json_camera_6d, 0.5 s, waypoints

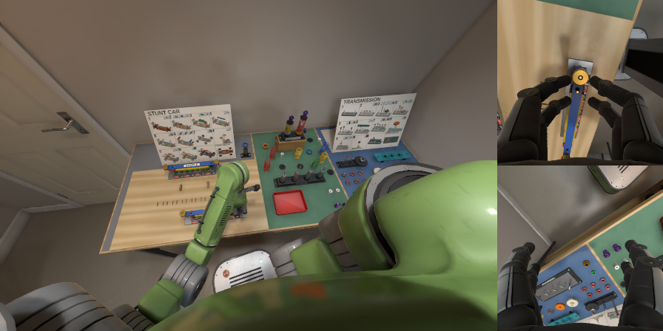R 517 195 610, 0 55 84, -90 -37 24, 126, tips 18 -74 147, 18 74 147, -18 74 147, -18 -74 147. L -45 169 705, 0 55 83, 26 80 -53, 26, tips 18 21 147, 18 -21 147, -18 -21 147, -18 21 147. Base. Camera 795, 0 -55 -84
{"right": {"position": [0.517, 0.195, 0.610], "rotation": [-0.441, 0.752, -0.490, -0.897, -0.369, 0.242], "gripper": 0.126, "thumb": [0.018, -0.074, 0.147], "index": [0.018, 0.074, 0.147], "middle": [-0.018, 0.074, 0.147], "ring": [-0.018, -0.074, 0.147]}, "left": {"position": [-0.045, 0.169, 0.705], "rotation": [0.966, -0.217, 0.143, 0.260, 0.805, -0.534], "gripper": 0.026, "thumb": [0.018, 0.021, 0.147], "index": [0.018, -0.021, 0.147], "middle": [-0.018, -0.021, 0.147], "ring": [-0.018, 0.021, 0.147]}, "base": [0.000, 0.000, 0.000]}

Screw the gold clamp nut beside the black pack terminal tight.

{"right": {"position": [0.517, 0.195, 0.609], "rotation": [-0.441, 0.752, -0.490, -0.897, -0.369, 0.242], "gripper": 0.126, "thumb": [0.018, -0.074, 0.147], "index": [0.018, 0.074, 0.147], "middle": [-0.018, 0.074, 0.147], "ring": [-0.018, -0.074, 0.147]}, "left": {"position": [-0.045, 0.173, 0.711], "rotation": [0.966, -0.216, 0.142, 0.259, 0.805, -0.534], "gripper": 0.026, "thumb": [0.018, 0.021, 0.147], "index": [0.018, -0.021, 0.147], "middle": [-0.018, -0.021, 0.147], "ring": [-0.018, 0.021, 0.147]}, "base": [0.000, 0.000, 0.000]}
